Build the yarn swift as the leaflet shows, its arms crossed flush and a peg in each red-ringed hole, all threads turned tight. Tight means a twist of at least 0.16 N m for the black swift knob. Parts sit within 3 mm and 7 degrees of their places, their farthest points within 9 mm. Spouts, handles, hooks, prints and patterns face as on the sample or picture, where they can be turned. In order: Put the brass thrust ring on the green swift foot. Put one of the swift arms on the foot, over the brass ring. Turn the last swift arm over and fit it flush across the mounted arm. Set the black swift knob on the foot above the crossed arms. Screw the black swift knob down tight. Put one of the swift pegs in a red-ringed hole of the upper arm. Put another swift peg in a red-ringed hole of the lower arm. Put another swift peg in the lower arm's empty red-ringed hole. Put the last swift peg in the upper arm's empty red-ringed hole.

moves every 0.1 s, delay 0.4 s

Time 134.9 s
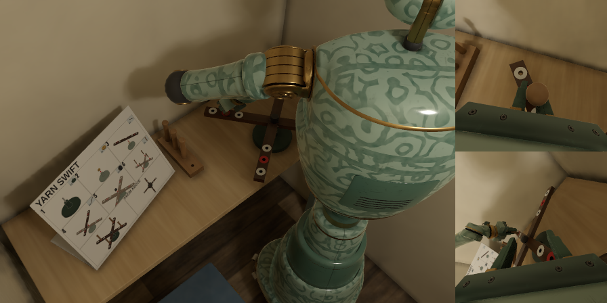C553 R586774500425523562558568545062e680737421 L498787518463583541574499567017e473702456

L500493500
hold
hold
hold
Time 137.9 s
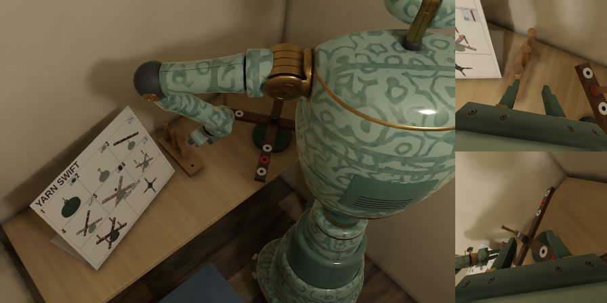C553 R586774500425523562558568545062e680737421 L473783476459583538568500574046e458678438

L498501499
hold
L500500500
hold
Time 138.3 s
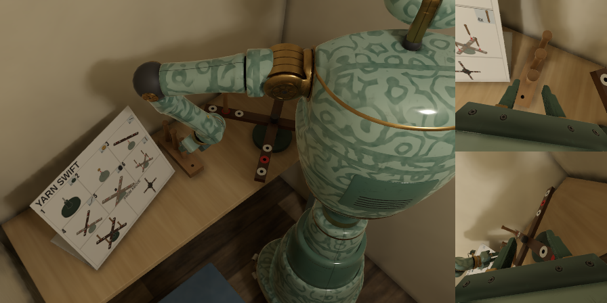C553 R586774500425523562558568545062e680737421 L467786473458583537566500575046e458678437

hold
L498506502
L495513505
L492521508
L490527510
L491525509
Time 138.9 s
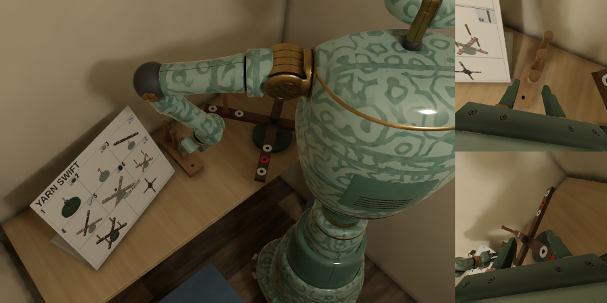C553 R586774500425523562558568545062e680737421 L467786473458583537566500575046e458678437

L493519507
L496511504
L498506502
L499503501
